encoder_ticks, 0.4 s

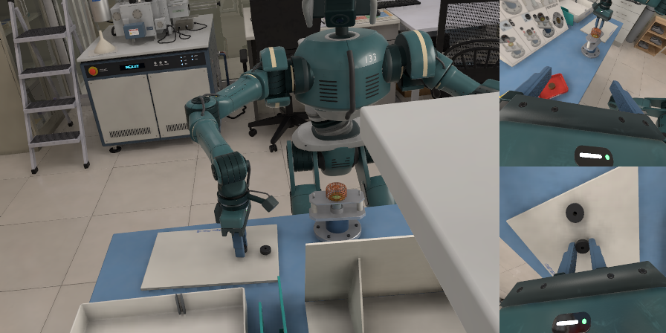R joints 91 43 -92 59 -88 89 -62, 585 -360 22, 0 0 -100, 98 -21 0, 24. L joints 41 47 -5 110 -78 85 -29, 463 206 205, 32 -83 -46, -94 -34 -4, 110. Torso joints 316. Camera 1476 -317 719, -88 0 -48, 6 99 -10
3085,2533,998,2717,1044,3063,1346,24,2515,2582,1994,3295,1158,3013,1718,110,316

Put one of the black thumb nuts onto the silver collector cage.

3119,2533,982,2739,1061,3081,1294,20,2514,2582,1996,3296,1159,3013,1717,110,316
